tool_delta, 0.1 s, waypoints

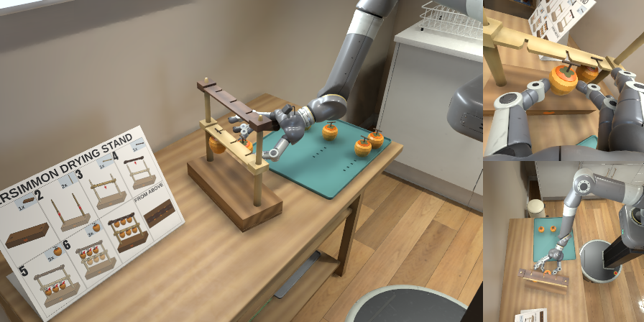R 29 670 1003, -88 37 -29, -42 -31 85, 46, tips 0 -36 176, 30 94 176, 0 33 178, -30 98 175. Camera 1622, 0 58 81, 100 -1 0

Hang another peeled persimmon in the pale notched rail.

R514497526500500500486t500508498i500500500m500488497r500501499
